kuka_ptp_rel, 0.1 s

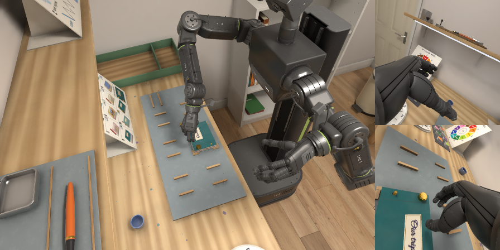R joints 109 12 -125 104 67 -28 55, 473 77 69, 1 0 -100, 57 82 0, 35, tips 12 15 104, 20 63 105, 5 63 105, -8 34 55, -18 33 50. L joints -10 65 69 123 78 -79 81, 397 454 410, 72 -56 -41, -64 -76 -8, 81, tips 13 10 103, 18 -89 104, 3 -90 105, -11 -90 102, -24 -88 86. Torso joints 636. Base. Camera 637 735 946, -14 -63 -76, -95 30 -7

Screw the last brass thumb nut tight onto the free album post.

R: PTP_REL {A1 -0.01, A2 2.76, A3 0.02, A4 1.66, A5 -1.62, A6 -2.26, A7 2.85}
R: GRIP(36.1)
